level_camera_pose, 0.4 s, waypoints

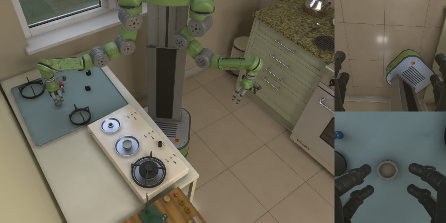R -638 1366 1293, 1 100 0, 56 0 -83, 54, tips 18 -35 146, 18 35 147, -18 35 146, -18 -35 146. L 517 1324 1308, 0 100 0, -81 0 -59, 126, tips 18 74 147, 18 -74 147, -18 -74 147, -18 74 147. Base. Camera 2235, 2 75 66, 100 -3 0
R340841573501600500556500417054t500500500i500500500m500500500r500500500 L629831577500600500419500441126t500500500i500500500m500500500r500500500 B500500500

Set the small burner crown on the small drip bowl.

R339842574500600500556500417055t500499500i500501500m500501500 L630831577501600500419500442126 B500501500
